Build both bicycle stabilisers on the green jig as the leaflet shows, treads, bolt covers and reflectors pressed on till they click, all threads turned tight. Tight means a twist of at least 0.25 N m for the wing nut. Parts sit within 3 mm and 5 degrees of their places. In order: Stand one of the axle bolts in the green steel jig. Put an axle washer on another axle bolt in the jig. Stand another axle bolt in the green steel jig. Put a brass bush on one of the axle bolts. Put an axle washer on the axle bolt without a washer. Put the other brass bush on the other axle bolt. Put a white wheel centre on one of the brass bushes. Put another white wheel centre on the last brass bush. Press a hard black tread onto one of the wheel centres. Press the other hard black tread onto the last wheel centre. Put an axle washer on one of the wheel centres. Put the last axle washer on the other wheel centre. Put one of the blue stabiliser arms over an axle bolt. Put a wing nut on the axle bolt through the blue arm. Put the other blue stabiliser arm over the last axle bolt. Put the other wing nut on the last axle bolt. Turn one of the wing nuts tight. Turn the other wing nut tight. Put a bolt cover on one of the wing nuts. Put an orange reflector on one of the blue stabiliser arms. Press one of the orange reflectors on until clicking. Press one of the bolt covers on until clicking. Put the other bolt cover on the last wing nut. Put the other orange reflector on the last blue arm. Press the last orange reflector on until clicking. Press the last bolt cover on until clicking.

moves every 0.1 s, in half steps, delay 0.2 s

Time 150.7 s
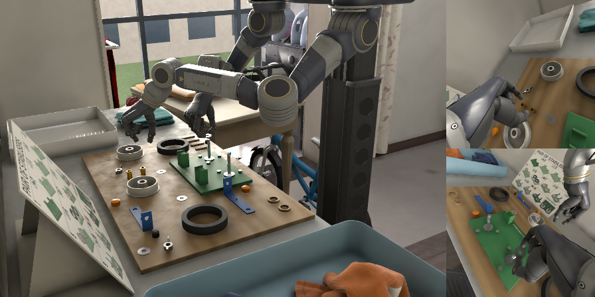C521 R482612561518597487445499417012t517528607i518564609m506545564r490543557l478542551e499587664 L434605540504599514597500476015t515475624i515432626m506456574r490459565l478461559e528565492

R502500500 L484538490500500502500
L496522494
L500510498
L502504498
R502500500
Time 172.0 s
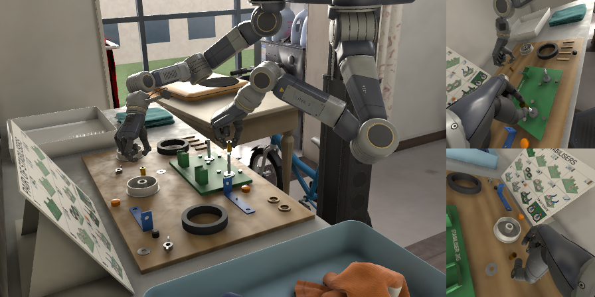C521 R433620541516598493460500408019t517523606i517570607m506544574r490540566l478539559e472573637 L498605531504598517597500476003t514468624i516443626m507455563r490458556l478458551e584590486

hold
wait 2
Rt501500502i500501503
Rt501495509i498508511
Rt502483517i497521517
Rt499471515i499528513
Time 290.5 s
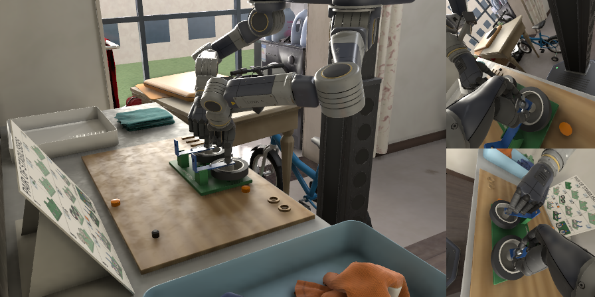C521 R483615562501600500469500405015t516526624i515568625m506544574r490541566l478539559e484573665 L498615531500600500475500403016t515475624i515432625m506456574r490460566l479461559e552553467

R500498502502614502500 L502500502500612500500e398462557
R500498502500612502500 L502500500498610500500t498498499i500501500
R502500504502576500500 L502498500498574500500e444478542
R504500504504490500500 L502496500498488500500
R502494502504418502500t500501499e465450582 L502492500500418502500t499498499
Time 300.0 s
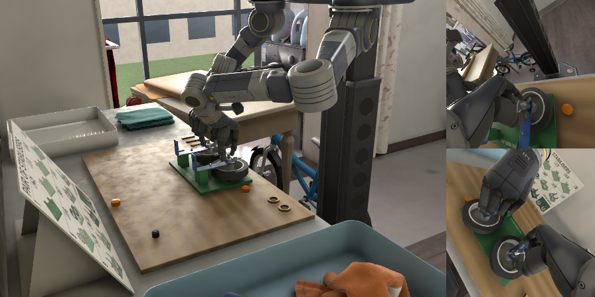C521 R483613562500600501449501414015t515526624i515567625m506544574r490541566l478539559e492586658 L498613531500600499456499410014t514474624i515433625m506456574r490460566l479461559e544551471

R500492500498402498500e450432500 L502494500502404500500e584498473
R500494498498404500500e456456476 L502498500502404502500
R502496498498408500500 L502500500500408502500
R502498498498414498500 L502498502500416500500e546504494
R502498500500418498500 L502498502500420500500e548560512
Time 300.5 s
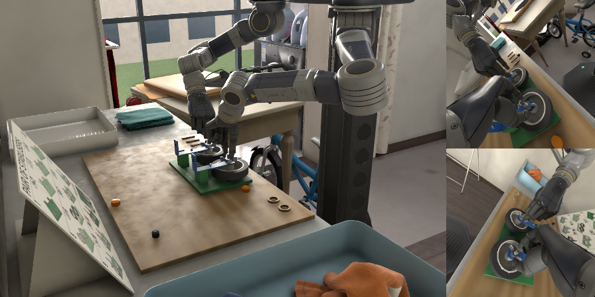C521 R483612562499600501538501407015t515526624i515568626m506544574r490541566l478539559e477565662 L498612530500600499544499410014t515474624i515432626m506457574r490460566l479461559e567551462

R502498500500418500500 L502500502500418500500e542590528
R502498500500416500500 L500498500500414500500
R502500500500414500500 L500498498500412500500
R502502502500402500500e467464404 L500500498498400500500
R502500502500388500500e471452392 L500500500498388500500
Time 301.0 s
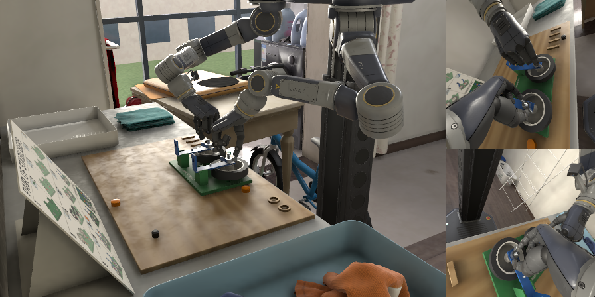C521 R483611562500600501592500462015t515526624i515568626m506544574r490541566l478539559e468560646 L498611531501600501595500468014t515474624i515432626m506457574r490460566l479461559e579565466

R502502500500382500500 L500502500498382500500
R502508500500392500500 L502508500498390500500
R502516502500436500500 L506520502496434498500
R502520504500490500500 L506524502496488498500
R502514502500550500500 L500516502498550498500e536468448
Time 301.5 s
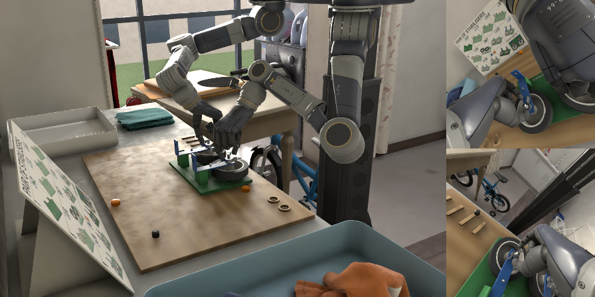C521 R483613561500600500583500556015t515526624i515568626m506544574r490541566l478539559e463552619 L498613531499600502579500561014t515474624i515432626m506457574r490460566l479461559e566589487

R500506500500596502500 L500506500498596500500e559428406
R500500500500616502500 L504502500498614500500
R500498502498616500500t501500501e523534612 L504500502500616498500
R500498502498602500500 L504500502500604498500t498500500
R500500502500590500500i500500499 L502500500502590500500
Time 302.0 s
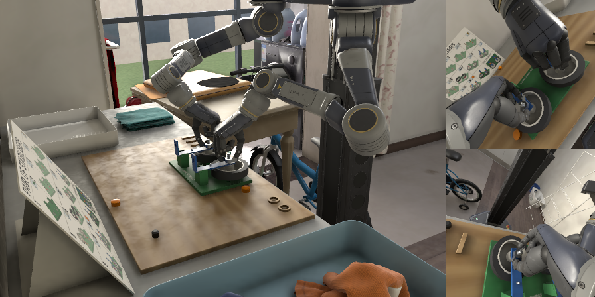C521 R483616561500600501598500481015t514526624i515568626m506544574r490541566l478539559e466560638 L498616531501600499599499488015t517474624i515432626m506457574r490460566l479461559e577571470

R502500502498582500500t502500500e533520576 L502498500502582500500
R502498502498576500500 L500498500502578500500t498500500i500501499e462414476
R500498502500572500500t503501500 L498498500502574500500
R502498502500572500500i500499500 L498496500502572502500
R502498502500578500500 L498496502502578502500t498500500e468540516
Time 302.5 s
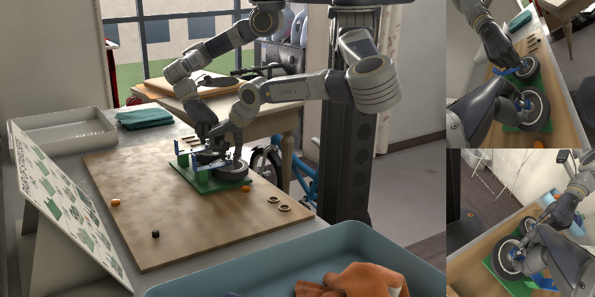C521 R483616562500600501563500422016t514526624i515569625m506544574r490541566l478539559e472565654 L498616530501600499568499427015t515474624i515431625m506456574r490460566l479461559e572549461

R502500504500588500500 L500498502500588500500i501502500
R502500502500594500500i500498500e546544524 L502498502500596500500
R502500502500596500500i499498500 L500498502500598500500
R502500502500598502500i499497500 L502500504500598500500
R500500502500606502500 L502500502500606500500e400484545
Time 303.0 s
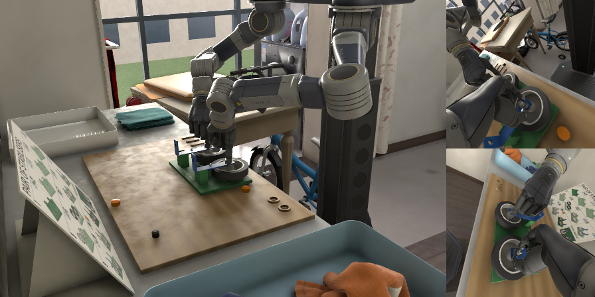C521 R483616562501600501489501401015t515526625i515569625m506544574r490541566l478539559e483571665 L498616530500600500495500400015t515475624i515432625m506456574r490460566l479461559e560553464

R500498502500612502500 L502500500500612500500i500501500e394466553
R500498502502610502500i500498499 L502500502500608500500e404462557
R500500502502602500500t500500499 L502498502498600500500
R504502504502560500500 L502498500498558500500t499498500
R504500504504482502500 L502496500500480500500i499500500
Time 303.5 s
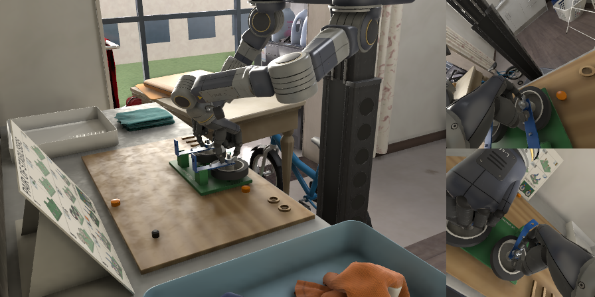C521 R482615561500600499411500455015t516525625i515567625m506543574r490541566l478539559e499594649 L498616531500600500414500449016t514475625i516433625m506457574r490460566l479461559e535548477

R502496502504422502500e465460576 L502494500500422502500
R502490502502398500500i500501500 L502490500500398502500t500499500
R504488504502390498500t499500501 L502486500500390500500t501500500
R504488502500390498500 L502486500500392500500t501501500e596514451
R502488500500392498500 L502486500500396500500e594500457
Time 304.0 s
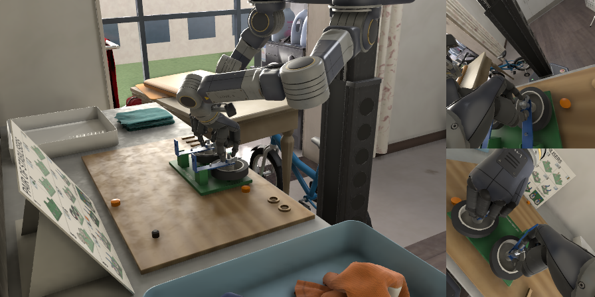C521 R483614562500600501445501416015t516526624i515567625m506544574r490541566l478539559e493586658 L498614531500600499452500412014t514473625i515433625m506457574r490460566l479461559e546552470

R500490500500396498500 L502490500500398500500e592498465
R498492500498400498500e446438492 L502496500500400500500e584496473
R498494498496404498500 L502498500500404502500
R502496498498410498500 L502498500500412502500
R502498500498418500500 L502500502502418500500e546522500
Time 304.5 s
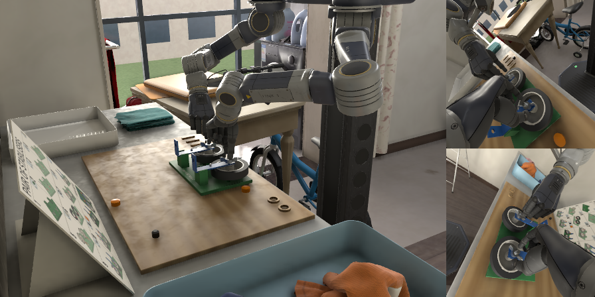C521 R483612562500600501528501404015t515526625i515567625m506544574r490541566l478539559e479568663 L498612530501600499536499407015t515474625i515433625m506457574r490460566l479461559e565551462

R502500500498420500500 L502500502502420500500e546572518
R502500500500418500500 L502498502500418500500e536590530
R502498500500416500500 L500498500498416500500
R502500500500410500500e465468412 L498498498498408500500
R502500502500396500500e465454396 L500500498498394502500
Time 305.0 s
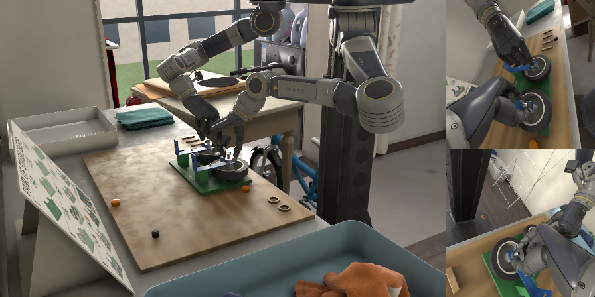C521 R483612562500600500588500453015t515526625i515567625m506544574r490541566l478539559e469563648 L499612531501600500591499458015t515474625i515433625m506457574r490460566l479461559e578561464

R502500502500386500500 L500502498498384502500
R502504500500382500500e489462390 L500504500498382500500
R502510502500406500500e495464414 L504512502498404498500
R500518502e500484460 L506522502
R502520502 L504522502
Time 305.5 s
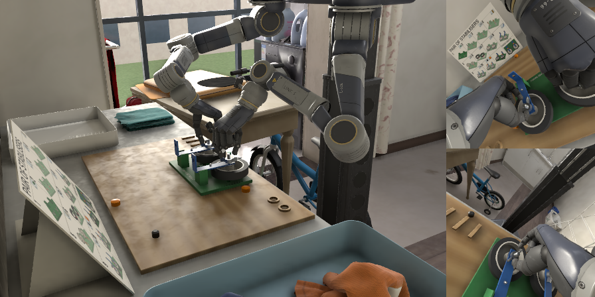C521 R483613562500600500587500549015t515526625i515567625m506544574r490541566l478539559e463553622 L498612531499600501584500554015t515474625i515433625m506457574r490460566l479461559e568587484

hold
R502502502500502502500
L502500500500502500500
hold
hold
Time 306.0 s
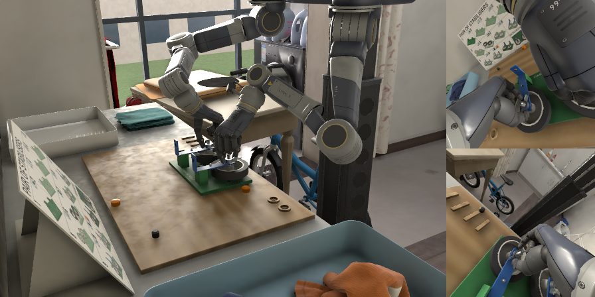C521 R483616562500600500582500557015t515526625i515567625m506544574r490541566l478539559e463551617 L498615530500600500578500563015t515474625i515433625m506457574r490460566l479461559e565591490

R500498500500542500500t500504499 L500500502500542500500t501496499i501503499
R500498500500584500500t501508498i501496499m500500499r500500499e501524570 L500500502500582500500t501492498i501507498m500500498r500500498l500499499e551440420
R502500502498600500500t500503499i500499500m500500499r499500500 L502498500498596500500t500496499i500503499m500500499r500500499l500499500
R502500502500600500500t501507498i500495499r500500499l501500499e513526596 L504498500500598500500t500492499i501506499m500500498r500500498l500500499
R502498502500600500500t502512497i501491498m500500497r500500497l501500497 L504500502502600500500t500488497i502510498m500500497r500500497l501500497
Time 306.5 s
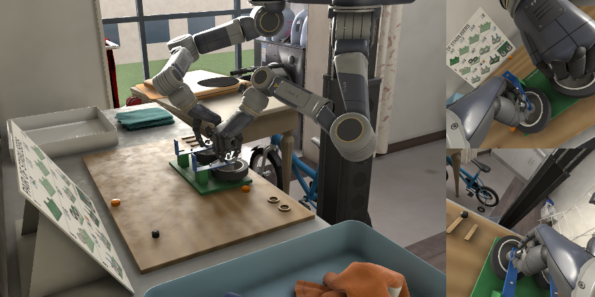C521 R483616561499600500598500520012t514528624i516566625m506544574r490541566l478539559e463554624 L498616530500600500596500528010t516472624i515436624m506457573r490460565l478461559e571585481

R502498502498598500500t503514496i502489497e527520596 L502500502502598500500t500487497i502511497
R502498502498588500500t503512497i501490497m500500497r500500497 L502498502502586500500m500500497r500500497
R502498502498578500500m500500497r500500497l501500498 L502498502502574500500t499494498i500507498m500500497r500500497l501499498
R502498502498572500500m500500497l501501498e528508560 L500498500502570500500t499498499i500504499m500500497l500499498
R502498502500572500500t502508498i501492498m500500497r500500497l500501498 L500498500500570502500t499500500i500502500m500500497r500500497l500500498e466464496
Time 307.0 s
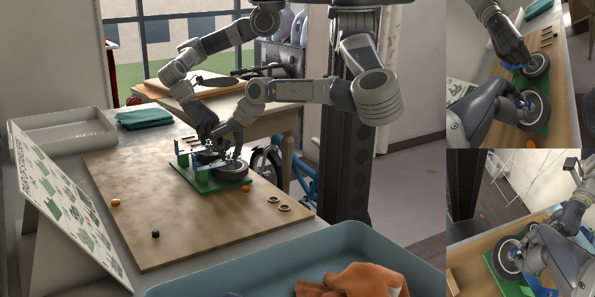C521 R483616562500600501578501437005t513533623i516563624m506544570r490540562l479539556e468560649 L498616531501600499584499446005t517467623i516437624m506457569r490460562l479461556e576556463

R502498502500572500500t502503500i500498500m500500497r500500497l500500498 L500498500500570502500t498500500m500499498r500499498l500499499
R502500502500574500500t502500500i500500501m500500497r500501498l500501498 L502498502502564500500t497501500i500501500m500499500r500499500
R502500502500578500500i500499500m500500499l500501500 L502498504502554500500t497500500m500500502r500499502l500500501
R502500502500578500500t502501500i500498499m500500501r499501501 L502498502500546500500t497501500i500501500m500501503l500501502
R500500502500568500500i500498499m500500502l500500502 L502498502500546500500t497501500m500501503r499500502l500501503e464506510
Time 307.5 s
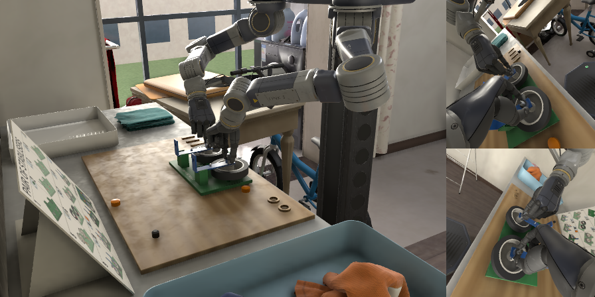C521 R483616562500600501520501402006t513533623i516564625m506544566r491541559l479540553e475561663 L498616530500600500537500407008t518469624i515436625m507456566r490459559l479459553e567548461

R500500502500558502500t502501501i499499500m500500503r500500502l500499502 L502498502500548500500i500501500m500500503r500500502
R500500502500552502500r500500502 L502498502500550500500t496502500
R498498502500550500500t503500500i499500500m500500503r500500502l500499502 L504498502500550500500i500501500m500500502r500500502l501500501
R498500502500550500500t503497500r500500502 L504498502500550500500e450494518
R498500502500552502500m500500502l501500502 L504500502498550500500
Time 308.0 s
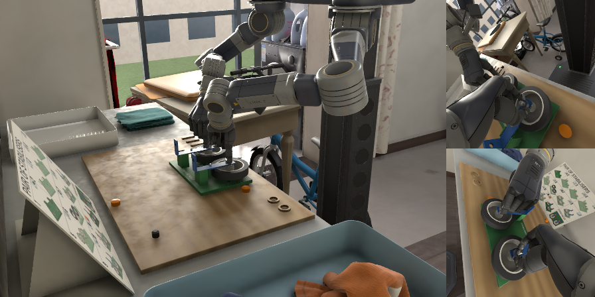C521 R483616562501600500459500409007t512532624i516564625m506544569r490541561l478540555e485576663 L498616531500600500489500401008t520470624i515435625m507457571r490459563l479460557e556552465

R498500504502552502500r500500502 L504500502498550500500i500500499l500500501
R498500504502550502500m500500502 L504498502498552500500m500499501
R498500504502550502500 L504500500500552498500e450490526
R498500506502548502500 L504498500500548498500t493500500i500502500
R498500506502538502500i498500500 L506498500498530500500t493496499i501506499m499500499r500500499l500500499
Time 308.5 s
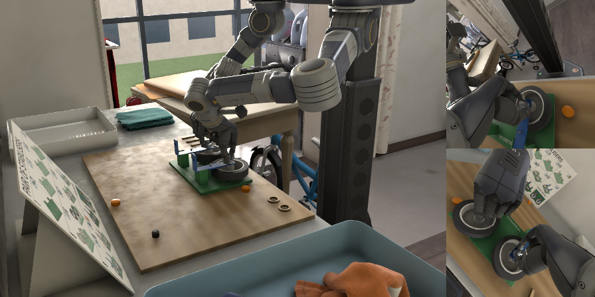C521 R483616561501600500426500433008t509530623i517563625m506543571r490541564l479540557e491586656 L498616531499600500449500414009t523470624i515435625m507457572r490459564l479460558e546550470

R500500506502526502500t507501500m500500499 Lt493492498i502510497m500500497r500500497l500500498
R500500508502520502500r500500499 Lt491494499i501508498
R498500508502518500500t508500501i498500500l500500499 Lt491495500i501506499m500500497r500500497l501499498
R498500508502518500500 Lt491498500i501504500m500500497r500500497l501499498
R498500508502518502500 Lt491500500i501503500r500499498
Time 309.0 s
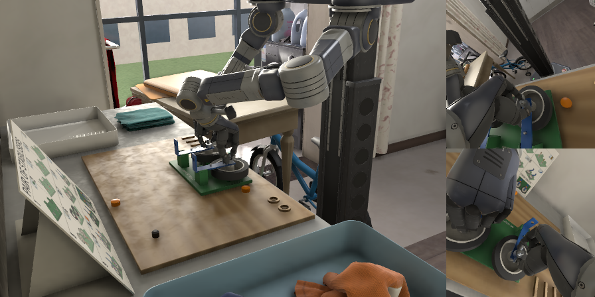C521 R483616561500600499411500455008t507531623i517564625m506544571r490541563l479540557e495593647 L497616531500600501436500423007t525468624i515436625m507456570r490459561l478460556e540549473

R500500508504512502500 Li501502499m500500499r500499500
Rr500500501l500500501 Lt491501500m500500501r500500502l500501501
R498500508502504500500i498500500 Lm500500502l500501502
Rt509499501m500500501 Lt491501500i501501500m500500503r500501502
Li500501500r500500502l500500502
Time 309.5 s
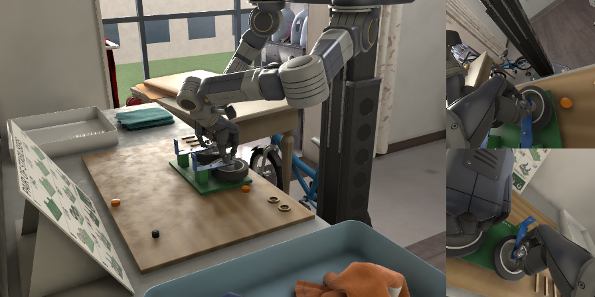C521 R483616561500600499407500463009t506530623i518564625m506543571r490541563l479540557e497594644 L497616531500600501436500423008t524469624i515435625m507456568r490459561l479460555e540549473

R502498502500500500500i497501500 L502498502500500500500t491501500m500500502r500500502
hold
Lm499500502
hold
R502498502500500500500 L502498502500500500500
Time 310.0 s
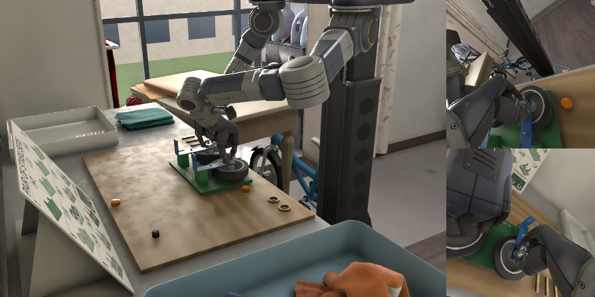C521 R483615561501600498407500463009t506529623i517564625m506543572r490541564l479540558e497595644 L497616531500600501437501423009t525469624i515435625m506456571r490459563l478460557e540549473

hold
hold
hold
R500500504502496502500i499500500 L502498502498498500500
R498500506504470504500t509499501i499501500r500499501l500499501 L504498500496472500500t491502500i500501500r500501501l501501501
R496500508504438502500t508496501i498505500m500500501 L506498498498440500500t491503500i500498500m500500501l500500501e554506470
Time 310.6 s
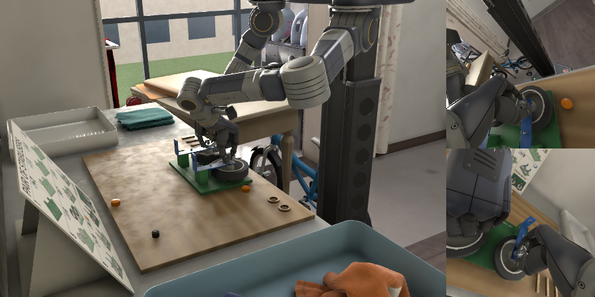C521 R483616561501600498408500462009t507529623i517564625m506543572r490541564l479540558e497595644 L497616531500600501438501422009t524469624i515435625m506456572r490459563l478460557e540549473

R498498506502422500500t506493501i498508500m500500502r500500502l500500501 L504496500500424500500t493505500i500497500m500500502r500500502l500500502
R500492502502422500500t503493500i498508500r500500502l501500501 L502490500500426500500i500496500r500500502l500500502e568504469
R506474496500450500500i499506500 L500472498500452500500t498503500m500500502e544488478
R512458484498480500500e464476486 L496456490500478500500m500500501e520476486
R526448454498492500500i500501500e454490436 L480450464500478500500e518474488
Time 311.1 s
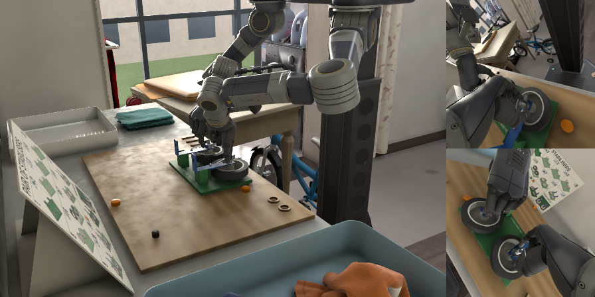C521 R483613562500600501444501417021t515522624i515572625m507543574r490540566l479539559e488582659 L498613531500600500491500400015t515474624i515432625m506456574r490460566l479461560e556550465

R537448428500492500500e447492394 L460454434500462500500e528476488
R549458408500490500500i500499500e451490372 L445470408500448500500e532484488
R555470400500490500500e461484368 L439488394500442500500e530492490
R559486398500490500500e479482372 L437502390500438502500e522498494
R559500398500490500500e495484382 L435510392500438502500e512500498
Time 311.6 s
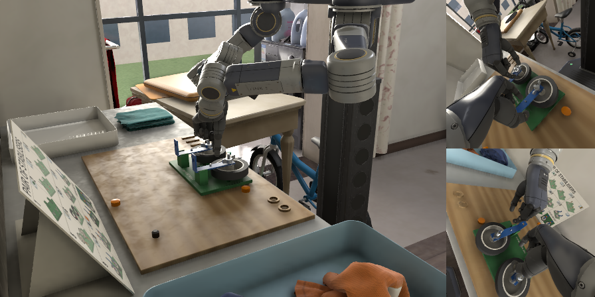C521 R492602544500600500450500413022t515521624i515573625m507543574r490540566l479539559e478579639 L488604515501600500524500403016t515475624i515431625m506456574r490460566l479461560e561545462

R555520402498490500500e509492398 L435516394498438500500e500504500
R551542410498490502500e519500418 L437522396498440500500e490506504
R541564430498492502500e526510448 L435528398498440502500e482508506
R530578450498494500500e526518474 L435534398498440502500e472510510
R516570474e520522494 L439540404498442500500e464516514
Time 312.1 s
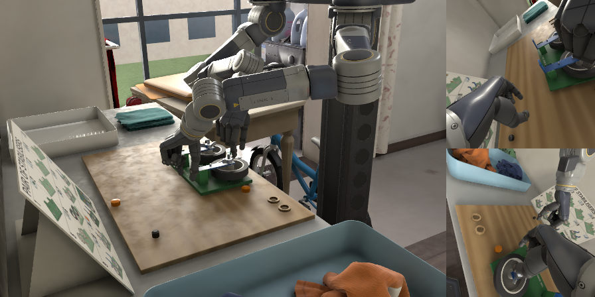C521 R507609516500600501458501409022t515521624i515572625m507543574r490540566l479539559e479577606 L469609481500600501577500437016t515475624i515431625m506456574r490460566l479461560e563545462

R506552492e512518504 L445544414498448500500e458518518
R502532500 L460542436498462502500e462516516
R500518502 L474536462498476502500e472520516
R502510504 L486526482498486500500e480518514
L496516494498494500500e486510508
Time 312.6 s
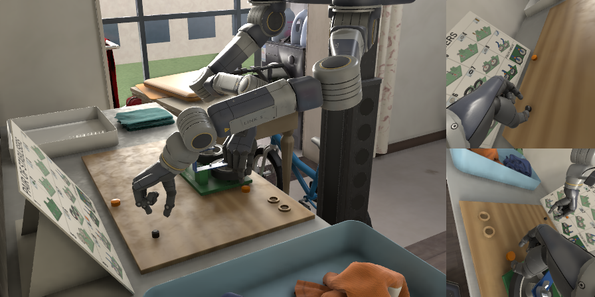C521 R509622512500600501460501409022t515521624i515572625m507543574r490540566l479539559e482580605 L456619461500600501596500472016t515475624i515431625m506456574r490460566l479461560e555548465

L500508502
R500500502 L500504504
hold
hold
hold
